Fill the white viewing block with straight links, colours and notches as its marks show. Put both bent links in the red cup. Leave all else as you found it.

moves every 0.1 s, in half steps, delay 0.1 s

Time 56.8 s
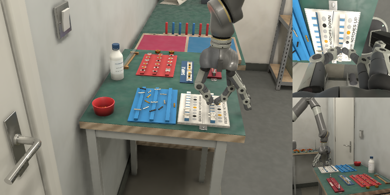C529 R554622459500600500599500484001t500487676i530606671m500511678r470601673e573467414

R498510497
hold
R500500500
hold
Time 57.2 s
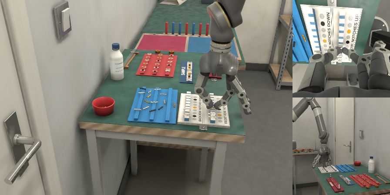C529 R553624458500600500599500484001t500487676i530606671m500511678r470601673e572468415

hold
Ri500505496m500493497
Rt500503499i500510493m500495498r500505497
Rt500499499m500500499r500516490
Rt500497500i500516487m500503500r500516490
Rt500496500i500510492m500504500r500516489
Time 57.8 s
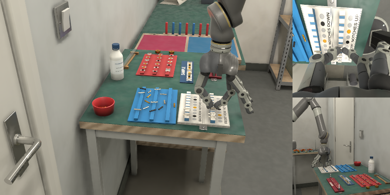C529 R553624458500600500599500484002t500486676i530616665m500511678r470614666e572468415

Ri500509492r500511491
Ri500508493
Ri500505496
R500498500i500504496
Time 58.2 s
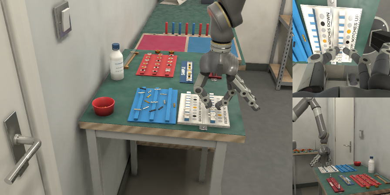C529 R553624458500600500599500484008t500483676i530624658m500515678r470624657e572468415

R497484502i500501499
R486472504
R458476511500496500500
R429486521499492498500
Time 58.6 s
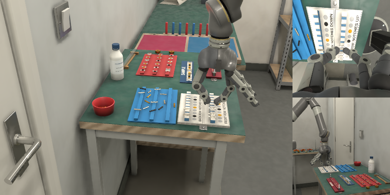C529 R549620459499600500599501486009t500483676i530625657m500515678r470625657e573467412

R407494527499490498500
R400498528500488500500
R400500528501488502500
R399500529501490502500
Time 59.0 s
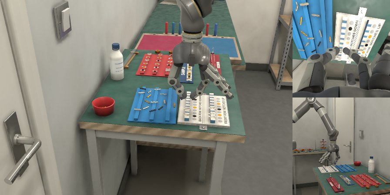C529 R528619465500600500600500494009t500483676i530625657m500515678r470625657e564476411

R404502526501490502500
R415502524501490502500
R437500518499494503500
R457500513499496503500
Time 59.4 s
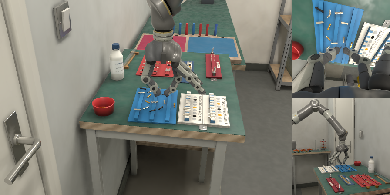C529 R510619470501600500600499500009t500483676i530625657m500515678r470625657e556485412

R478500506
hold
hold
R501500502500500500500
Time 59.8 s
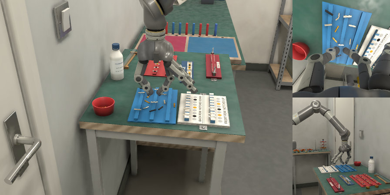C529 R507619471500600500600500501009t500483676i530625657m500515678r470625657e555487413

hold
hold
R502514499
R502526499e494510510
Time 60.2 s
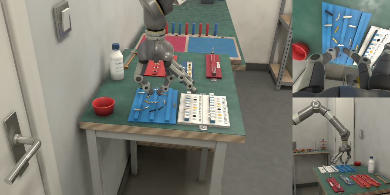C529 R507620471500600500600500501009t500483676i530625657m500515678r470625657e555487413

R500528500
R500520500
R500514500
R500508500
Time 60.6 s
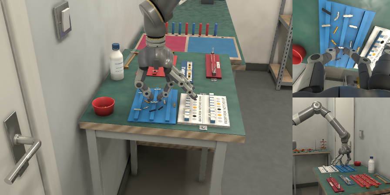C529 R507625471500600500600500501009t500483676i530625657m500515678r470625657e553490415

R500504500
hold
hold
Rt500504500m500496500
Rt500505500m500495500
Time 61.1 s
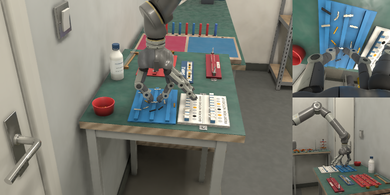C529 R507626471500600500600500501008t500484676i530625657m500514678r470625657e553490415

Rt500505500m500495500
Rt500505500m500495500
Rt500501499m500498499
Rt500504498i500497503m500493497r500496504
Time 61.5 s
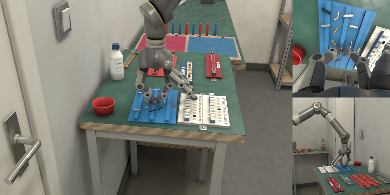C529 R507626471500600500600500501000t500487676i530625657m500511679r470625657e553490415

Ri500493506m500492496r500493506
Rt500505498i500493506r500493506
Ri500492506r500492506
Ri500492506r500492506
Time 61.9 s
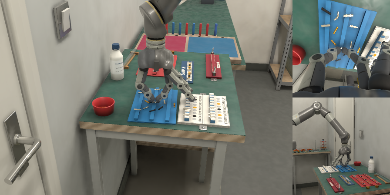C529 R507626471500600500600500501001t500487676i530617663m500511678r470617663e553490415

Ri500492506r500492506
R500498500i500492505r500492505
R502482499500502500500
R511468498
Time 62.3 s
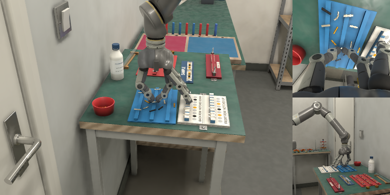C529 R507625471500600500600500501001t500487676i530607670m500511678r470607670e554489415

R542468496500504500500i500495503r500495503
R574476496500508500500i500494503r500494503
R595486496500510500500
R605494494500510500500
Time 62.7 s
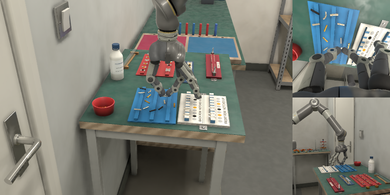C529 R521619470499600500600501496001t500487676i530601673m500511678r470601673e561479413

R607500493499510498500
R607502493499510498500
R601502494499510498500
R591502493501510497500
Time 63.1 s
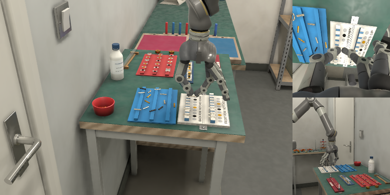C529 R544619469499600500599501488001t500487676i530600673m500511678r470600673e570470416

R569508495501508497500
R542514496
R521510500
hold
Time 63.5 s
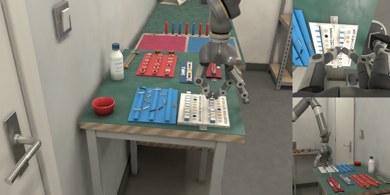C529 R555621468500600500599500485001t500487676i530600673m500511678r470600673e572468419

hold
hold
R499510494
R498516489
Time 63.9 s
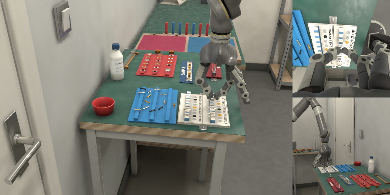C529 R555622468500600500599500485001t500487676i530600673m500511678r470600673e572469418

R499514494
R499510498
hold
hold
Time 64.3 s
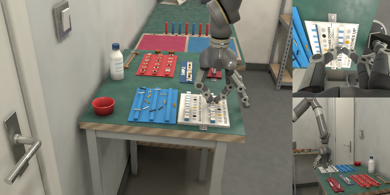C529 R555624467500600500599500485001t500487676i530600673m500511678r470600673e570470419

hold
Rm500493497
Rt500503498i500506497m500495497r500506497
Rt500499499i500515491m500500499r500515491
Rt500497500i500516490m500503500r500516490
Rt500497500i500516489m500504500r500516489
Ri500512490r500512490
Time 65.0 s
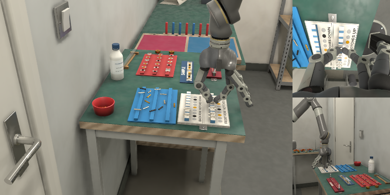C529 R555624467500600500599500485003t500485676i530615665m500512678r470615665e570470419

hold
hold
R500498500
R498486501e512490500
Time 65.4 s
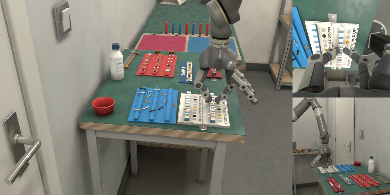C529 R555624467500600500599500485008t500484676i530624657m500515678r470624657e571470419

R491476505e516486495
R472476519500496500500e500498493
R447484533500492500500e483514498
R428492544500490500500e471528505
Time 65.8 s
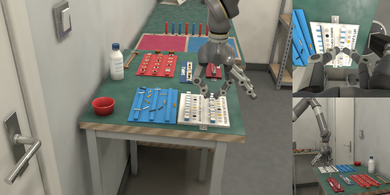C529 R550620470500600500599500487008t500484676i530625656m500515678r470625657e571470418

R422498550500488500500
R421500551500486500500
R419500552501486502500
R419500552501488502500
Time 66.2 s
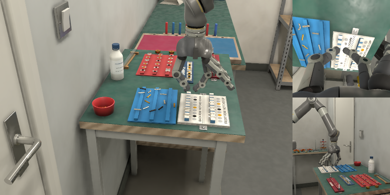C529 R533619480501600500600499496008t500484676i530625656m500515678r470625657e563478422

R420500549499488503500
R427500545499488503500
R438500541501490502500
R453500530501494502500
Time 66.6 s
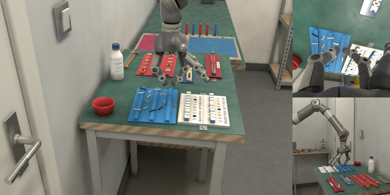C529 R516619491500600500600500505008t500484676i530625656m500515678r470625657e557488427

R465502520501496502500
R483502510
hold
hold
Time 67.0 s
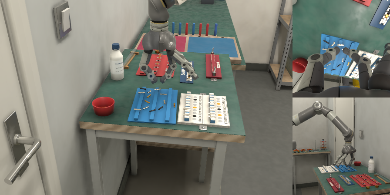C529 R510620495500600500600500508008t500484676i530625656m500515678r470625657e555491429

hold
R500512500
R500524500
R501526502
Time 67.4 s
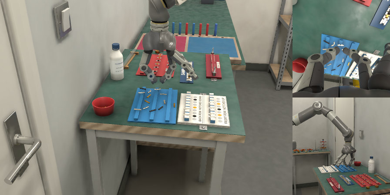C529 R510621495500600500600500508008t500484676i530625656m500515678r470625657e554493430

R500522500500502500500
R500514500
R500508500
R500504500
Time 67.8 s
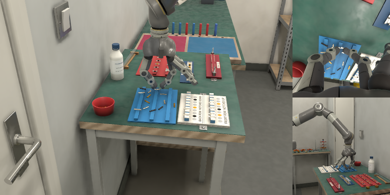C529 R510625495500600500600500507008t500484676i530625656m500515678r470625657e553495431

hold
hold
Rt500504500m500497500
Rt500505500m500496500
Rt500505500m500496500
